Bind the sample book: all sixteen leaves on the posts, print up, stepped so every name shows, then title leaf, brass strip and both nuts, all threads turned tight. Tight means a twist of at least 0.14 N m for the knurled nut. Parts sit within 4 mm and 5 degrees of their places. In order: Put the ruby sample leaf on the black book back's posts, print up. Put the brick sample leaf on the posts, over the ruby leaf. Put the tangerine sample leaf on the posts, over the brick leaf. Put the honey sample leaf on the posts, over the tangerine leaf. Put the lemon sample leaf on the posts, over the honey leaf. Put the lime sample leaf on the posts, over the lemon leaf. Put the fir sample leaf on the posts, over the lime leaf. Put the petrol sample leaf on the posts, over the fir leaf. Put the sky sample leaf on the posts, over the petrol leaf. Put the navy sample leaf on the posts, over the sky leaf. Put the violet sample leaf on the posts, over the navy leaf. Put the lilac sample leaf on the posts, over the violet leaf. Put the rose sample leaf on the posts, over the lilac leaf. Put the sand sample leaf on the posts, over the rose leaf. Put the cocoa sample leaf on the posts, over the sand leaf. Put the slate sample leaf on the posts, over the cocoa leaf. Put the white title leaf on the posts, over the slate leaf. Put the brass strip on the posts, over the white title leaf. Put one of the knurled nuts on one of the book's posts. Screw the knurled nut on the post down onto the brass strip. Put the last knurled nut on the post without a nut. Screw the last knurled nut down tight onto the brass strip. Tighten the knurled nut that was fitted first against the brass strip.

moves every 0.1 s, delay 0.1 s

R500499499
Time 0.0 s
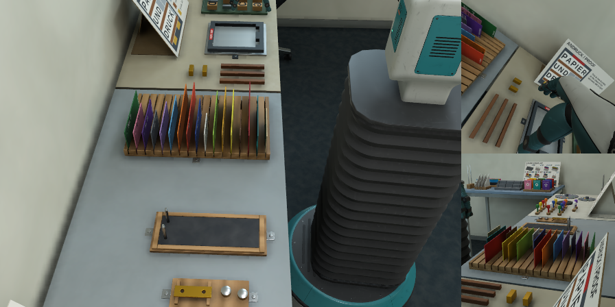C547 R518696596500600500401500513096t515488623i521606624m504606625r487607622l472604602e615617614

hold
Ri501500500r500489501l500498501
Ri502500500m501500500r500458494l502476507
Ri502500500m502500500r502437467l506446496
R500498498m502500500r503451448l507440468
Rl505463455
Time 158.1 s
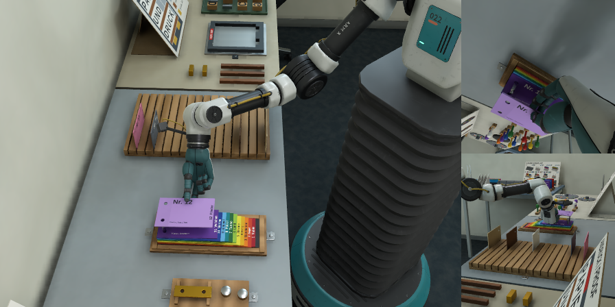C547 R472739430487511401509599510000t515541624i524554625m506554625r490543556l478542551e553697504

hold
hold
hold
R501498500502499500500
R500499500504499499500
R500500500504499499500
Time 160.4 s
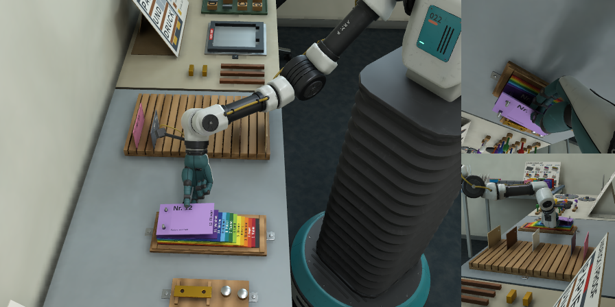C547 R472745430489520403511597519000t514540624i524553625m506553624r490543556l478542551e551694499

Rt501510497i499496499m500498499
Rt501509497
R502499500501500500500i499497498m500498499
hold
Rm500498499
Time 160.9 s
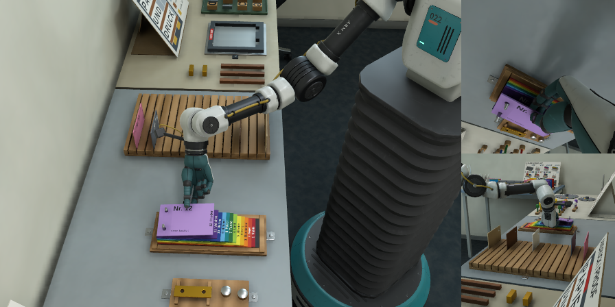C547 R472746431488527404514596525000t514539624i523553625m506553625r490543556l478542551e551693497

Rt501508497
Rt500504499i500498500m500499500
R501497500t499500500i500500501m499500500
R501496500504500500500t500498500i500502500m500502500
R501495501512500500500t500497500i500504500m500504500
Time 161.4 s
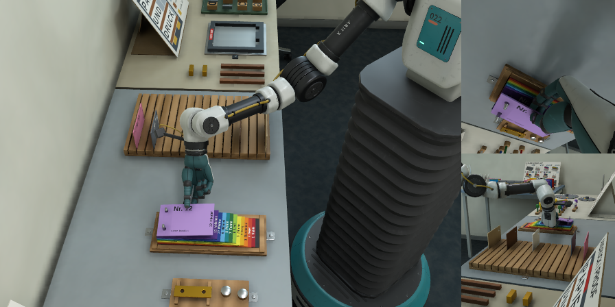C547 R472746431488528405514596526000t514539624i523554625m506554625r490543556l478542551e551693497

R502495501520500499500i500504499
R501495502525500499500i500502500
R501495502526500499500
R501495503526500499500
R500490506522497500500t500499500
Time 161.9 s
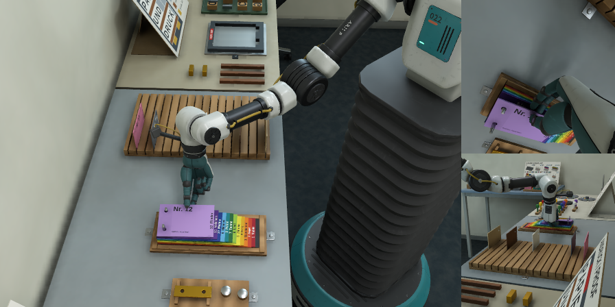C547 R472746432489557419515582556007t514536624i523558625m506558625r490543556l478542551e549688486

R498483511514492501500
R493477519509485501500r500498504l501498503
R486472528509480502500t501500500i500501500m500501500r500499504l500499503
R479469536510475503500t501500500r500498507l500499504
R472469545511471505500l500499502
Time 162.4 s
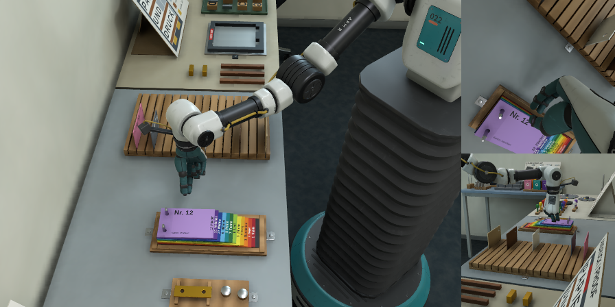C547 R469738440502577436501564577008t514535624i523558625m506558625r490541559l478541553e544680481

R467471550512469506500r500500504l501498504
R464474554513469508500r500500502
R463479556512469510500r500500502l501499503
R463485557511469512500
R463490558510468514500r500500501
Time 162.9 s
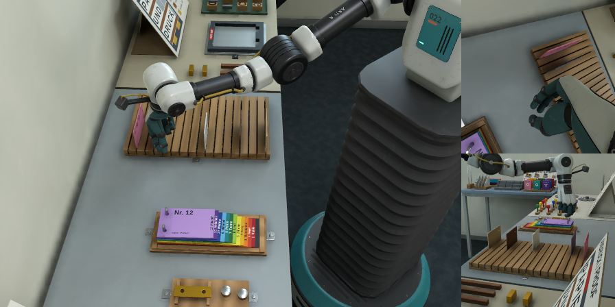C547 R452726468521589460452545576009t515535624i523558625m506559625r490541565l479539558e534670489

R465496557510468516500
R468502556509467517500l500501501
R473508551507468518500
R479512543505471518500
R487515534503474517500
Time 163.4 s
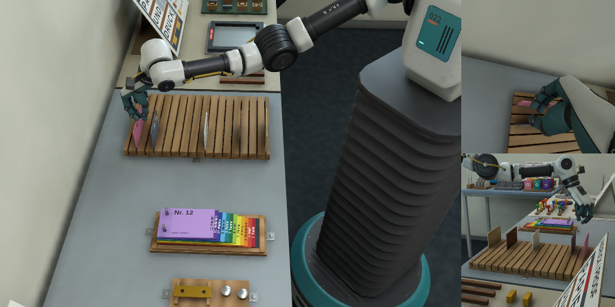C547 R434726498511598486410516540009t515535624i523558625m506559625r490541566l479539560e532674506

R494514525501478514500
R499512517500483511500
R501508510500489508500
R502504503500495504500
hold
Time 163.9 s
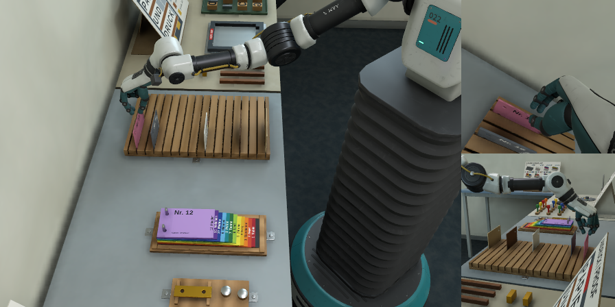C547 R429733511494599490400494506009t515535624i523558625m506559625r490541566l479539560e537682521

hold
hold
hold
hold
R503497500
hold
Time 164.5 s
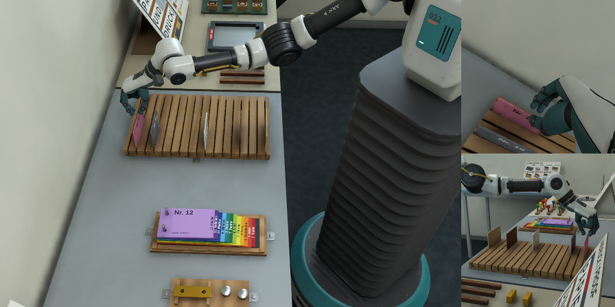C547 R429733511493599490400493505009t515535624i523558625m506559625r490541566l479539560e537683522

R503498500
hold
hold
hold
R502502500
R502506500
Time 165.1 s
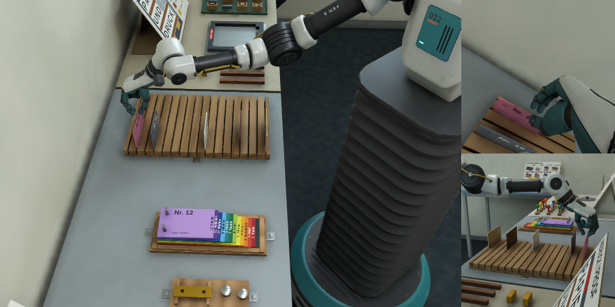C547 R429733511493599490400493505009t515535624i523558625m506559625r490541566l479539560e538683522

R502508499
R501508499
R502507500
R502505500
R502502500
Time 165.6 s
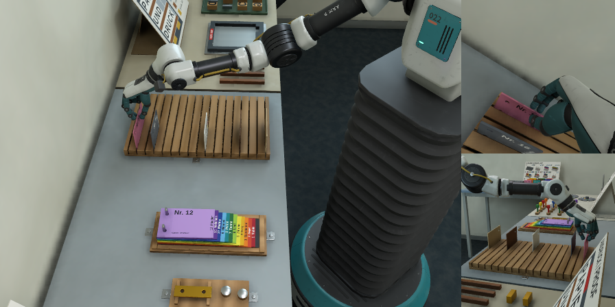C547 R429739511493599490400493505009t515535624i523558625m506559625r490541566l479539560e537683520

hold
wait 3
Rt500505500i500496500m500495500
hold
Rt500505500i500496500m500495500
Rt500505500i500495500m500495500
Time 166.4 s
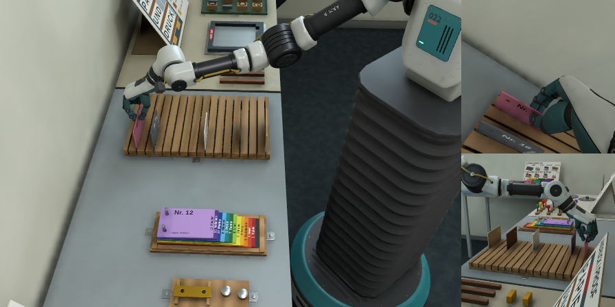C547 R429739511493599490400493505002t515538625i523556625m506556626r490541566l479539560e537683520

Rt500502499i500496500m500499499
Rt501509497i499497499m500496498r500500499l500500499
Rt502517493i498495497m499493496r500500497l500500497
Rt502522491i498492496m499491495
R502496500t502520492r500500497l501500497
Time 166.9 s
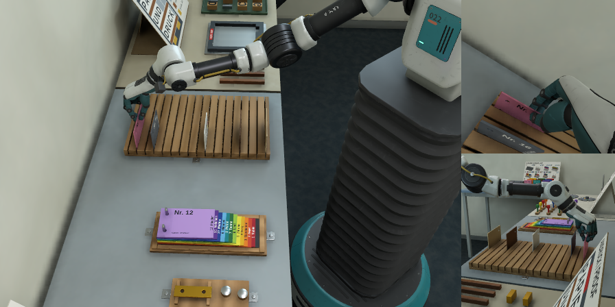C547 R429739511493599490400493505000t515540624i523554626m506554625r490541565l479539558e537683520

R502487500i498491496m500490495r500500497
R502477499l501501498
R501466495500500499500r500500497l500500498
R501460487500500498500
R500459469499500498500r500501497l500500498
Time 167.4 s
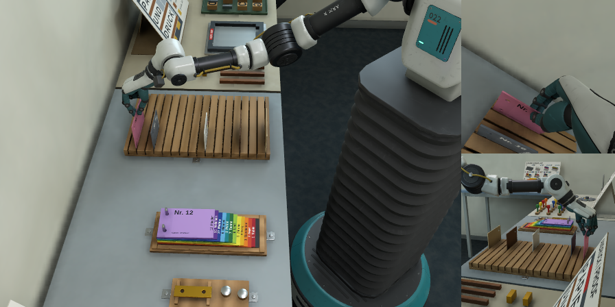C547 R429732510493599490400493505000t515541624i523554625m507553625r490540560l479540555e537683522

R500463454499501497500
R502468446500506495500
R506474446500514493500r499501498l500501498
R516483453499523489500
R525489460498529485500
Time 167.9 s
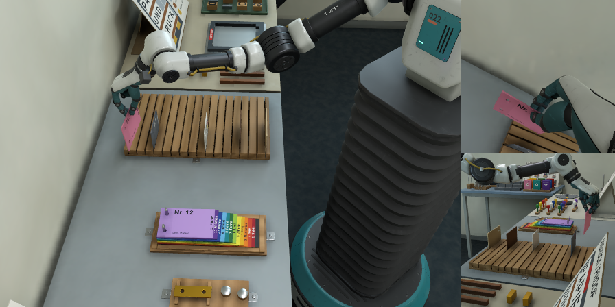C547 R429715488499599489401501514000t515541624i523554625m507553625r490542557l479540552e533676505

R533495464496532483500
R538499465494532482500
R541504465492531482500
R541507464489530482500
R541511463486530483500
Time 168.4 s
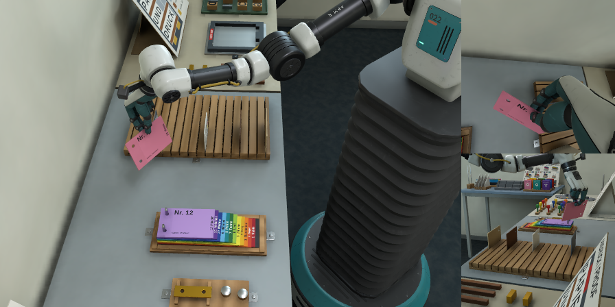C547 R446714468519595475427530561000t515541624i523554625m507553625r490542556l478541551e533668487

R540514465483529483500
R538518466480527484500
R533520467477526486500
R529523469475525488500
R524525471473524490500
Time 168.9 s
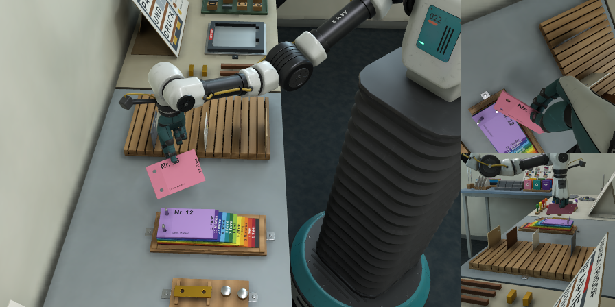C547 R464721447520575437475566571000t515541624i523554625m507553625r490542556l478541551e539675486

R519526474472522492500
R515526478471520494500
R510523483473517496500
R507520488476515498500
R504515492480512500500
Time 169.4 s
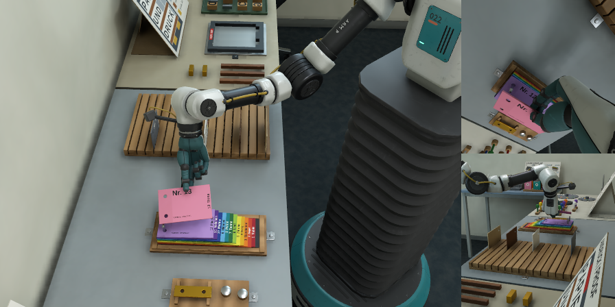C547 R472733433498536407506593535000t515541624i523554625m507553625r490542556l478541551e549692497

R503512495484508500500
R502505498491504501500
hold
R501498500499501501500
hold
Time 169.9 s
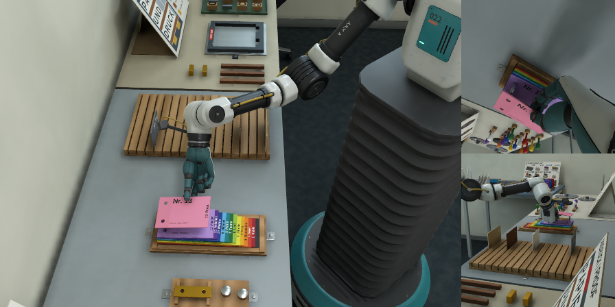C547 R472737430486514402509599513000t515541624i523554625m507553625r490542556l478541551e554697503

hold
R501503500499499503500
R501507500498498505500
R501508500
R501505500
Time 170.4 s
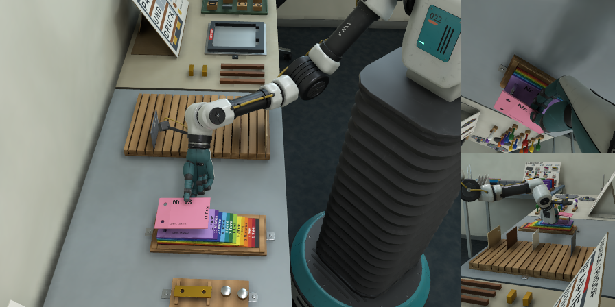C547 R472739430486512402506599512000t515541624i523554625m507553625r490542556l478541551e554698503

R501505500500500501500
R501506500
R501506500
R502505500
hold
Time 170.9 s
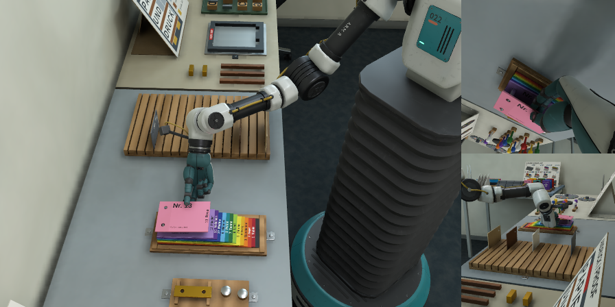C547 R472743430486511402504599511000t515541624i523554625m507553625r490542556l478541551e554697503

hold
hold
R502499499507500500500t502517494i500494498m498492496r500501500l500501500
R501500499513499500500t502514495i500495498m498493496
R502499499517499501500t502513495m499494497
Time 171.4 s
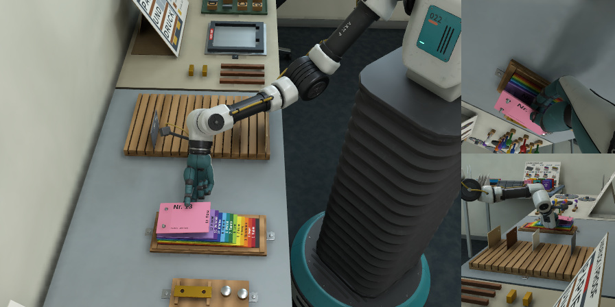C547 R472744430486515402504599514000t515540624i523554625m507553625r490542556l478541551e554697502

R502499499518500501500t501512496i499496499m499496498
R502499499518500500500t501511496
R502499499518500500500
R501497499517500501500t501509497
R502497498517500501500
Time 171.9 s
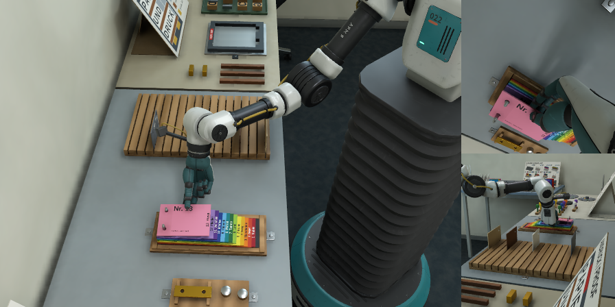C547 R472746430487544411504590543000t516541624i524555626m505554626r490543556l478542551e554694492

R502496499517500501500m500495497
R502496498515501500500
R502497499509501500500t501508497
hold
hold
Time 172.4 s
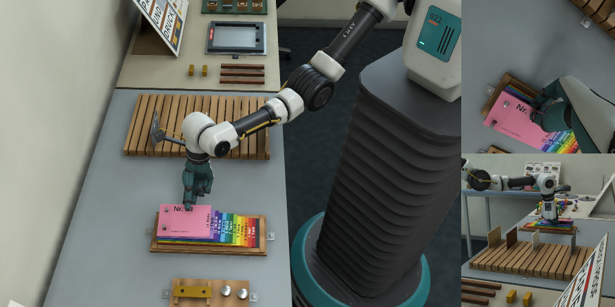C547 R472746430487564425503576565000t516541624i524555626m506555626r490543556l478542551e553688482

Ri499495498
hold
Rt500504499i499497499m500497499
R502497500t500500501i500500501m500500501
R502496502t500498500i500502500m500502500
R501496505t500496499i500504499m500504499
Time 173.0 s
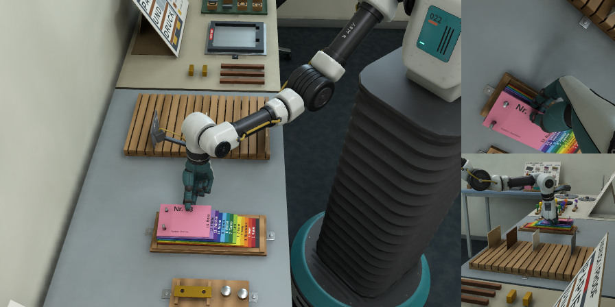C547 R472746430487565425504576565002t515539625i524557627m506556627r490543556l478542551e553688482

R499500507i500504499
R495506507i500503500
R493510505t500499500r500499501l500499501
R492508501
R496505499t500499501i500499500r500497503l500500503
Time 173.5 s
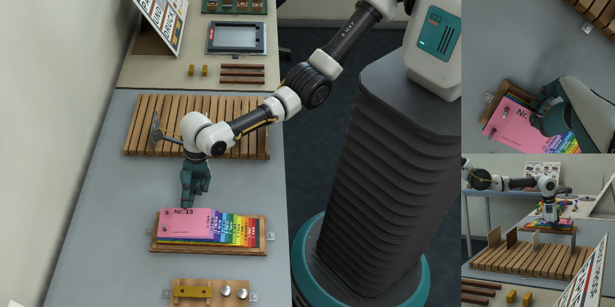C547 R470749433487565425504576565009t515536624i524561626m506559626r490542557l478541552e551688483

R500502498r500499506l500500503
R503495502502497501500l501499503
R504485508505493501500r500500504l501499503
R505476516508487501500
R506469524510482502500r500500502l500500502
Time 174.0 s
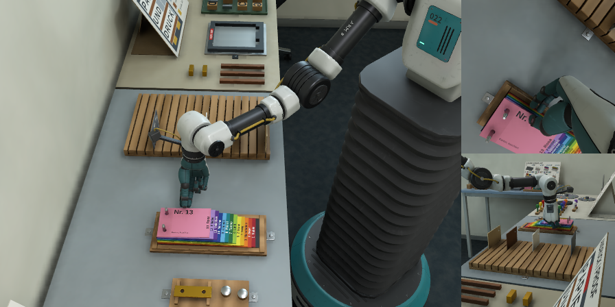C547 R470747435491568427498573568009t515535625i524560626m506559626r490540563l478540556e550687483

R510465533512478503500r500500502l500500502
R513462541514475505500r500500502
R517462548516472507500
R520464552517470508500l501499501
R523469556516469509500
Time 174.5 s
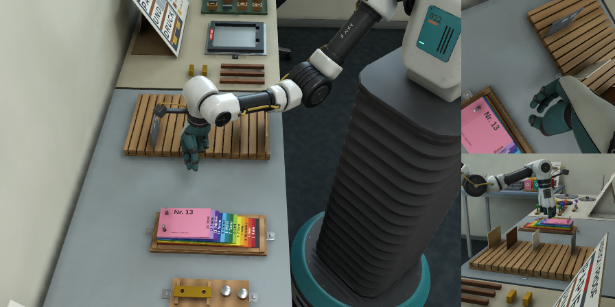C547 R476730456512584447461553575009t515535625i524560626m506559626r490540566l478540558e553694491

R524475558515469511500
R524483559514469513500
R524491557513469514500
R522498554511469515500
R520505549509469515500
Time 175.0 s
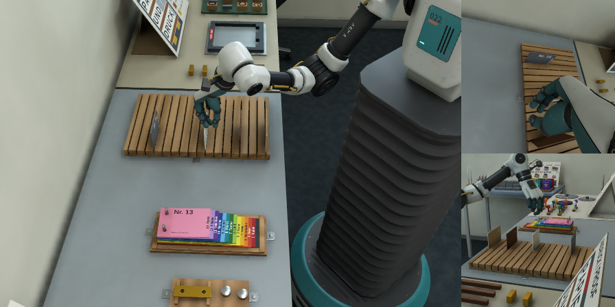C547 R488721487512597478417522551009t515535625i524560626m506559626r490540566l479539559e565705516

R516510541507472515500
R512513531505476513500
R509513522503480511500
R505512515501484509500
R503509508500489506500
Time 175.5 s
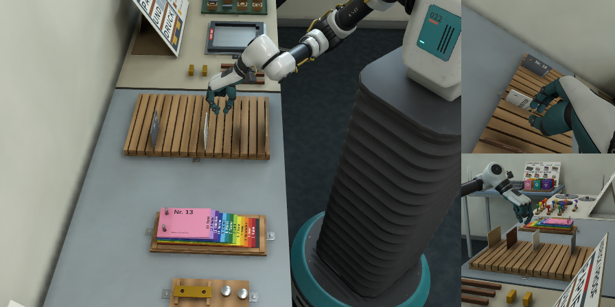C547 R494727505496599490401497511009t515535625i524560626m506559626r490540566l479539559e578698559

hold
hold
R500499499500500500500
R500499499
hold
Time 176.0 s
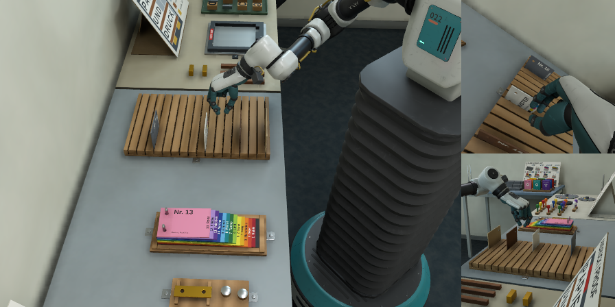C547 R494729507493599489400493504009t515535625i524560626m506559626r490540566l479539559e580691568

hold
hold
R499500498
hold
R499499498
hold
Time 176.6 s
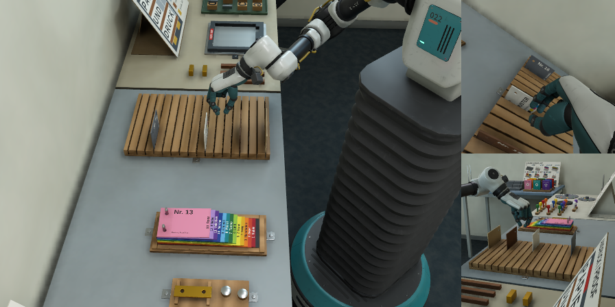C547 R494730507493599489400493504009t515535625i524560626m506559626r490540566l479539559e580692568

hold
hold
B498502500
B491508500
B481516499
B471524499
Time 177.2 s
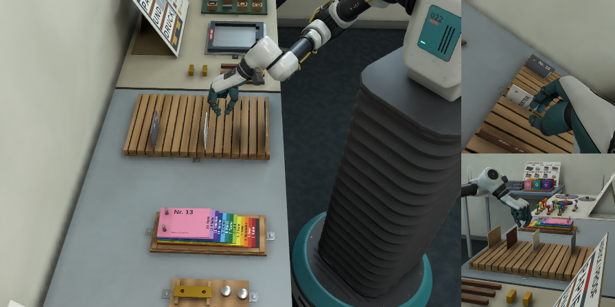C547 R496730506493599490400494504009t515535625i524560626m506559626r490540566l479539559e582692567

B464529498
B461531498
B463530498
B467527499
B476520499
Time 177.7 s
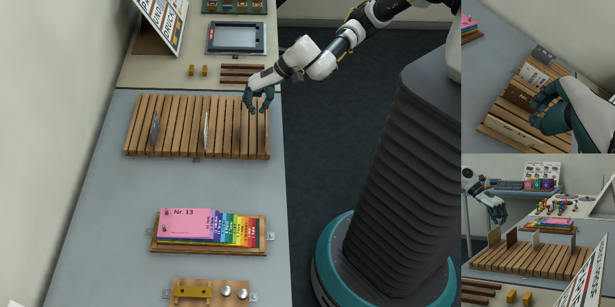C547 R523729506492599489400493504009t515535625i524560626m506559626r490540566l479539559e606692567

B486512499
hold
hold
hold
hold
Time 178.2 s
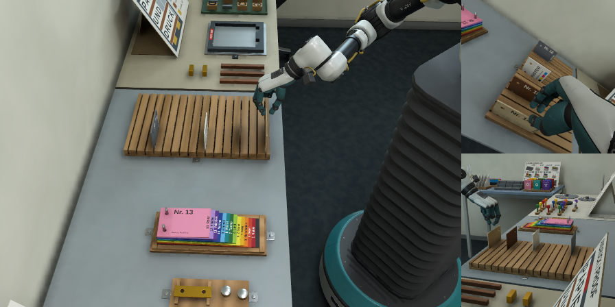C547 R528730506493599489400493505009t515535625i524560626m506559626r490540566l479539559e615692566

hold
hold
hold
hold
hold
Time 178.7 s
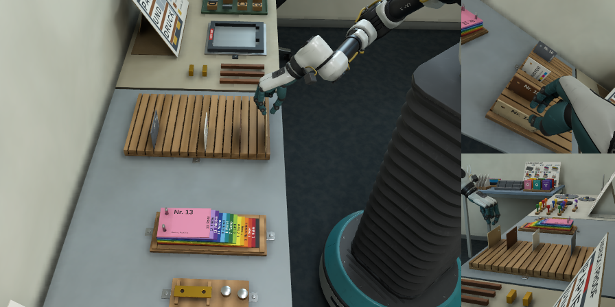C547 R529729506493599489400493505009t515535625i524560626m506559626r490540566l479539559e615692566

R499504498
R499508498
R499511498
R499512498
R500513498
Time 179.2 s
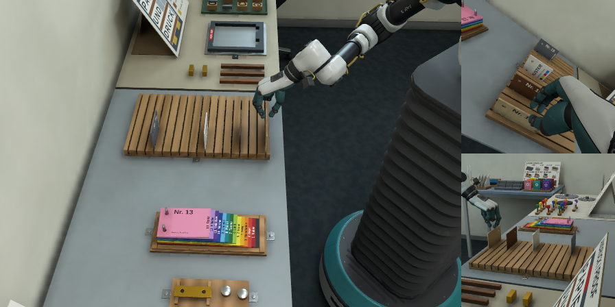C547 R528733506493599489400493505009t515535625i524560626m506559626r490540566l479539559e617694564

R500513499501500500500
R500510499
R500508499
hold
hold
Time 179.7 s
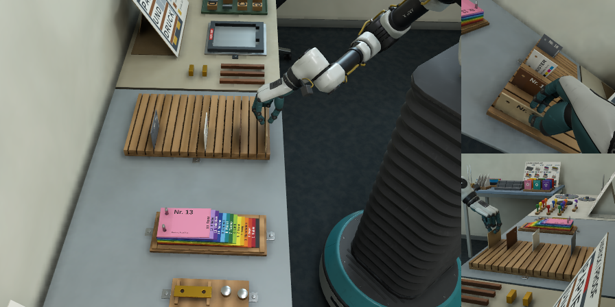C547 R528739506493599490400493504009t515535625i524560626m506559626r490540566l479539559e620698560

R501499499
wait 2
Rt500505500i500493500m500494500
hold
Rt500505500i499492499m500494500
Rt500504500i499496499m500497499
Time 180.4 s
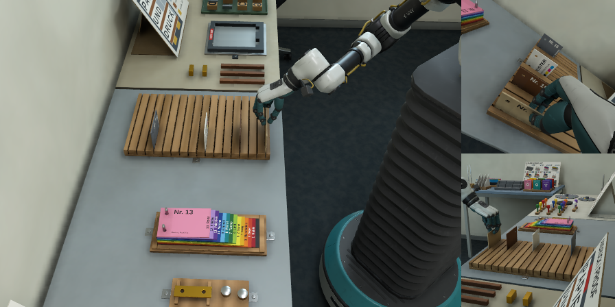C547 R528739506493599490400493505002t515538625i524555626m506555626r490540566l479539559e620698560

R500493499t500508497i499495498m500497498r500500499
R500484499t501516493i498492497m500494496r500500497l500500498
R500473496t502521491i497489496m500491495
R500464490500500499500t502520492r500500497l501500497
R499460476500500498500i497489495r500500497
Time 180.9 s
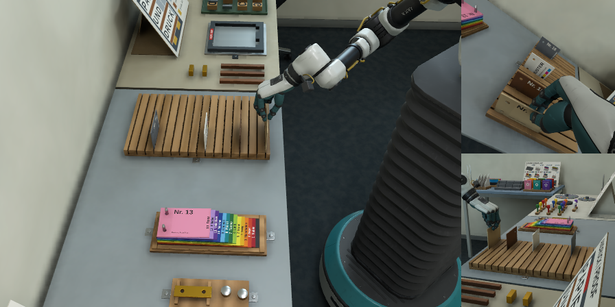C547 R528734506493599490400493505000t515540624i524553626m507553625r490540564l479539558e617696562

R497461459500500497500l501501498
R496467450500504496500i497490496r500500497l500500498
R495473448500510495500
R492481453500517492500r500501497l500500498
R486487461500525488500
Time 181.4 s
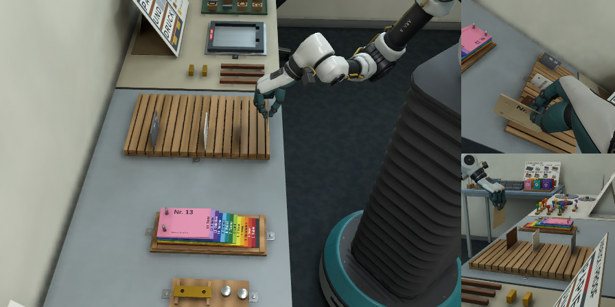C547 R527716487497599490401499511000t515540624i524552626m507553625r490540560l479540554e610708529

R481493470499530486500
R477498474496532486500t503520492r500501498l500501498
R474502476493531487500
R471506476490530488500
R472509476487529487500r499502499l500501499
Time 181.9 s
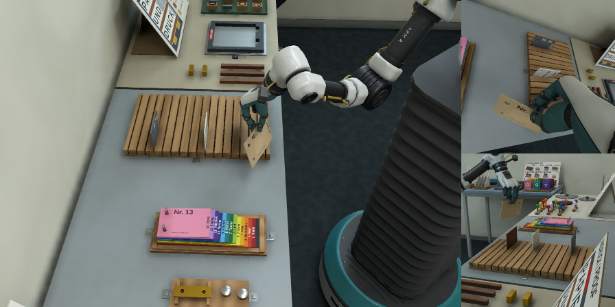C547 R517714470514597480421523557000t515540624i523553626m507553625r490541557l478541551e594699495

R474510477485529484500
R478510479482529482500
R483510481480529482500
R488513482478528484500
R491517483476526488500
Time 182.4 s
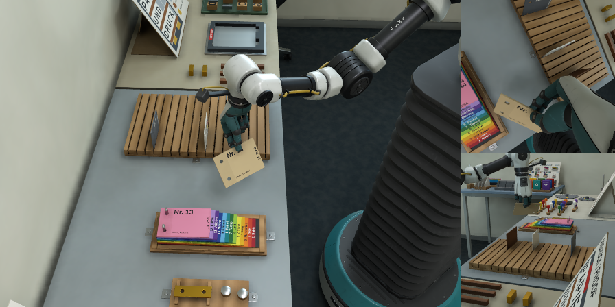C547 R504720457521581445469559575000t515540624i523553626m507553625r490543556l478542551e577683490

R492521483474524491500
R495522484472523494500
R497523485472521496500
R500521489474516498500
R501517492478513500500
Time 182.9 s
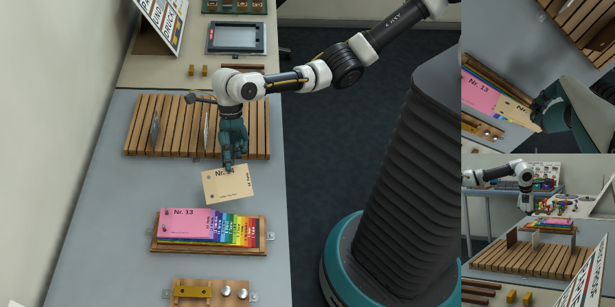C547 R499729447501544410508589544000t515540624i523553626m507553625r490543556l478542551e576686501

R503514494482510501500
R503509496487507501500
R502504498493503501500
hold
hold
